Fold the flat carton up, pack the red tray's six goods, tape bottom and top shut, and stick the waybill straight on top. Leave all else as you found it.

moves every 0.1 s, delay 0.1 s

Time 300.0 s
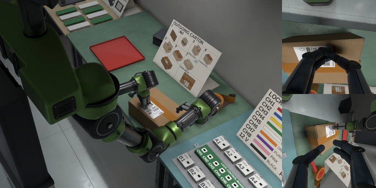C544 R550819551447559560461419545021t500480646i512518646m488518646e506775470 L505849596506600498448505585000t500504639i512502643m488502643e434783542

R498498497t500491500i500509500m500509500 L498495500t500510504i500492503m500492503
R497495494t500488500i500512500m500512500 L498487500t500517504i500481504m500482503
R496493490 L493474502499500498500t500522503i500478503m500476502
R495492488 L484458505496501496500t500520502i500474502m500474501
R494492487 L476447507494501494500t500512501i500482500
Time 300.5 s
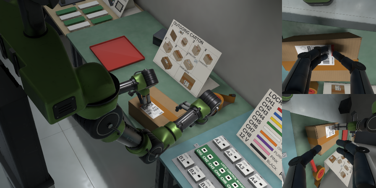C544 R549817550447559560461420545043t500469646i512529646m488529646e505777468 L504844596507600498448506585025t500525644i512483647m488483647e432784541

R494492488 L471440508492501493500
R494492488 L469439508492500493500
R494492488 L469438509492500493500m500499499
R495493490 L474449507493500494500
L484467504t500499501
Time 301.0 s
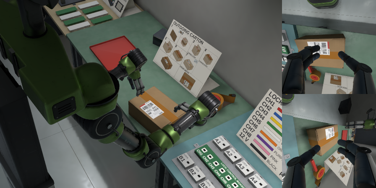C544 R547814544447559561461420545045t500468646i512530646m488530646e502779465 L492818600518598486450521584047t500533645i512468647m488469647e425786543

Li500501500m500501500
R499499498 Lt500499500
hold
hold
hold
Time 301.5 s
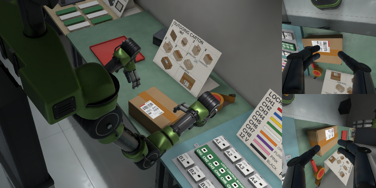C544 R546814544447559560461420545045t500468646i512530646m488530646e502779464 L490814600519597484450523584045t500532645i512469647m488470647e425785544

hold
hold
hold
hold
hold
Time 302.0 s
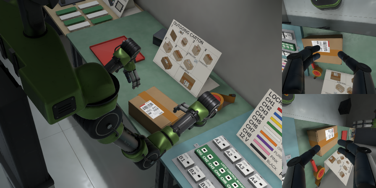C544 R546814544447559560461420545045t500468646i512530646m488530646e502779464 L490814600519597484450523584045t500532645i512469647m488470647e425785544

hold
hold
hold
hold
hold
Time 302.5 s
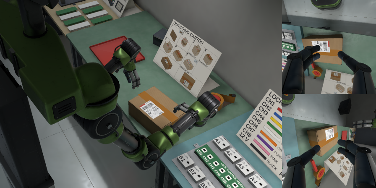C544 R546814544447559560461420545045t500468646i512530646m488530646e502779464 L490814600519597484450523584045t500532645i512469647m488470647e425785544

done
